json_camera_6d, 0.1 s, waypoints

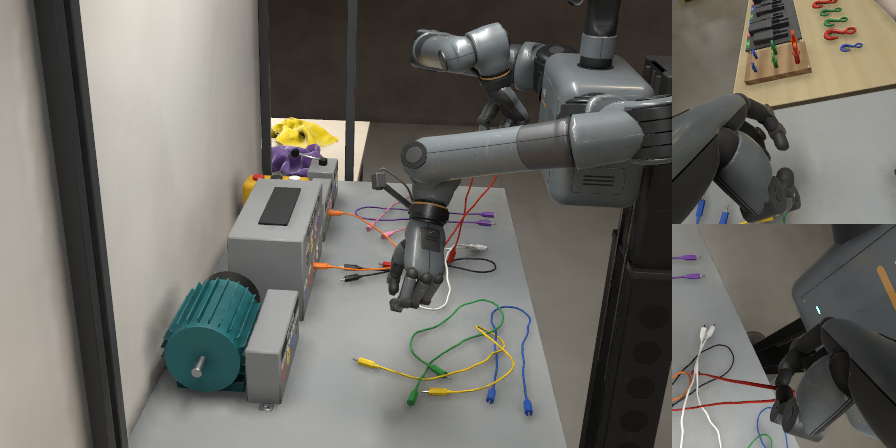R 325 -156 1708, -29 94 20, 87 17 47, 0, tips 18 36 108, 24 48 109, 6 45 63, -14 43 56. L 94 124 1327, -37 81 46, -18 -55 81, 9, tips 17 -28 107, 26 -64 109, 6 -44 75, -13 -40 66. Base. Camera 847, 1 -92 -40
{"right": {"position": [0.325, -0.156, 1.708], "rotation": [-0.402, -0.310, 0.862, 0.868, 0.170, 0.466], "gripper": 0.000, "thumb": [0.018, 0.036, 0.108], "index": [0.024, 0.048, 0.109], "middle": [0.006, 0.045, 0.063], "ring": [-0.014, 0.043, 0.056]}, "left": {"position": [0.094, 0.124, 1.327], "rotation": [-0.910, -0.216, -0.353, -0.185, -0.551, 0.814], "gripper": 0.009, "thumb": [0.017, -0.028, 0.107], "index": [0.026, -0.064, 0.109], "middle": [0.006, -0.044, 0.075], "ring": [-0.013, -0.040, 0.066]}, "base": [0.000, 0.000, 0.000]}

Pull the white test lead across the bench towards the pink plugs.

{"right": {"position": [0.305, -0.253, 1.675], "rotation": [-0.428, -0.282, 0.859, 0.848, 0.204, 0.490], "gripper": 0.000, "thumb": [0.021, 0.059, 0.093], "index": [0.022, 0.028, 0.090], "middle": [0.006, 0.045, 0.063], "ring": [-0.013, 0.043, 0.056]}, "left": {"position": [0.093, 0.125, 1.327], "rotation": [-0.910, -0.216, -0.354, -0.188, -0.547, 0.816], "gripper": 0.011, "thumb": [0.017, -0.028, 0.108], "index": [0.026, -0.064, 0.109], "middle": [0.006, -0.044, 0.075], "ring": [-0.013, -0.041, 0.066]}, "base": [0.000, 0.000, 0.001]}
